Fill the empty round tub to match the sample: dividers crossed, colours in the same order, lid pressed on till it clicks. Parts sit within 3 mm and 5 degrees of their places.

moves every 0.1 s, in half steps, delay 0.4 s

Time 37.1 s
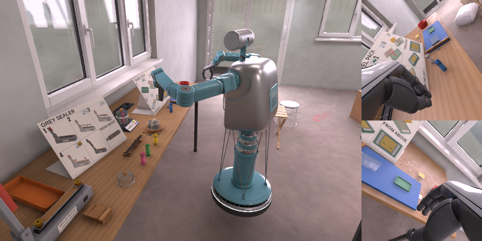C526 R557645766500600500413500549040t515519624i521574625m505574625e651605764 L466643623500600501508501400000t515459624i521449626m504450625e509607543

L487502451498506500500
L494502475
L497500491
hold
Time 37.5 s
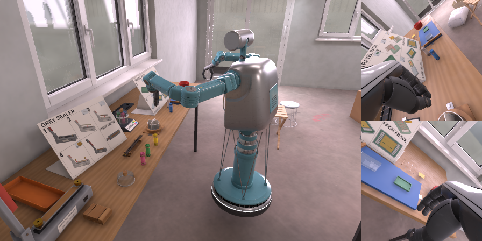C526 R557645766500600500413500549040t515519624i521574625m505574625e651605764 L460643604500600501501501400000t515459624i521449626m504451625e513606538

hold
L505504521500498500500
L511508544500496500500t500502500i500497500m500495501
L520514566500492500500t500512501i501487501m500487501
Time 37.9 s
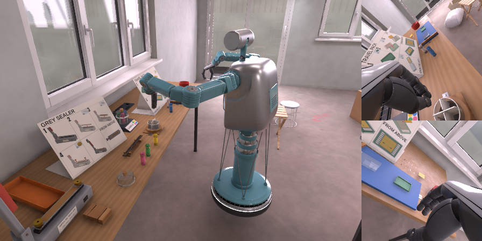C526 R557645766500600500413500549040t515519624i521574625m505574625e651605764 L459643599500600500499500400000t515459624i521449626m504451625e514605537

L524518583500490500500t501516500i501482500m500483500
L526520593500490500500t500517500i500483500m500482500e478506525
L528520597500490500500i499489499
L530518598500490500500
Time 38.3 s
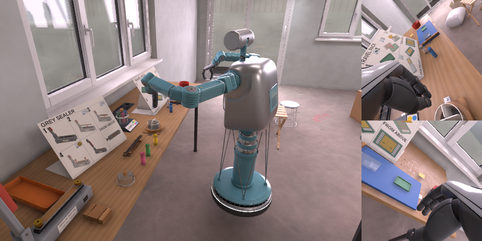C526 R557645766500600500413500549040t515519624i521574625m505574625e651605764 L461645607500600500502500400001t515462624i522445626m504446625e512606539

L531520598500490500500t500502500
L529520600502490500500
L527520599502490500500
L528520597500490500500
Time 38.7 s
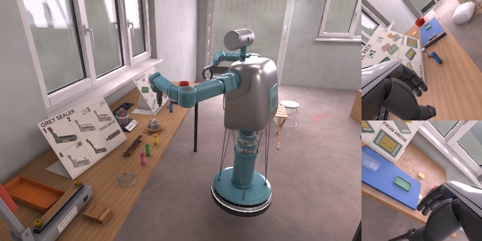C526 R557645766500600500413500549040t515519624i521574625m505574625e651605764 L467649627501600499510499400035t515478624i521428625m504428625e507609546

L530518598500490502500e470512566
L528518593500490502500e474510567
L523516585502492500500e478510565
L519512564502492500500
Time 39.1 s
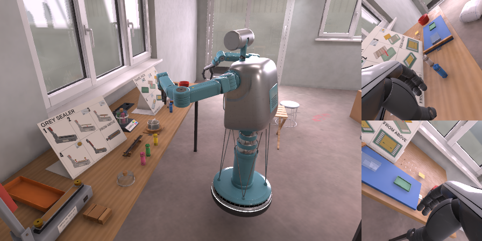C526 R557645766500600500413500549040t515519624i521574625m505574625e651605764 L473653649501600499517499401036t515479624i521428625m504428625e500613558

L513508545
L509504524
hold
hold
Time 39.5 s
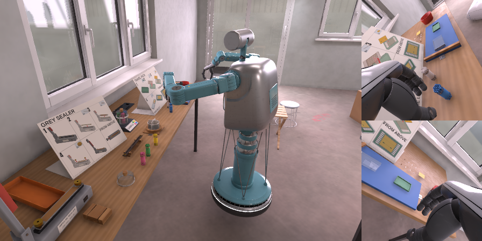C526 R557645766500600500413500549040t515519624i521574625m505574625e651605764 L479657666500600500524499403036t515479624i521428625m504428625e495615572

hold
hold
L502512510500498500500t500497500i500502500m500503500
L507524519t500496500i500501500m500501500
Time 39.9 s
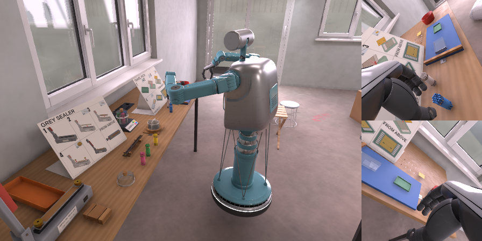C526 R557645766500600500413500549040t515519624i521574625m505574625e651605764 L480657669500600500524500403036t515479624i521428625m504428625e495615574

L507534517t501492499i500504500m500502500
L504538513t500496500i500504500m500504500
L501538506t500496500i500504500m500505500
L500532502t499497500i500504500m500505500
